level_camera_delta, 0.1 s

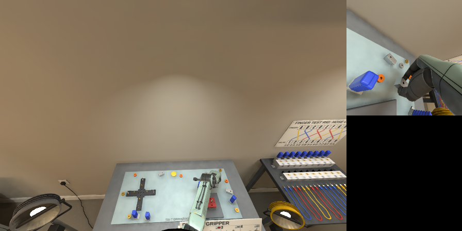R 315 996 458, 27 95 -15, 50 0 87, 8, tips 20 37 148, 21 77 150, 8 53 77, -14 50 68. Base. Camera 1069, 0 60 80, 100 0 0

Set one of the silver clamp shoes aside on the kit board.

R473461498500497500492t502516495i502484495m500500499r500501499 B500500500
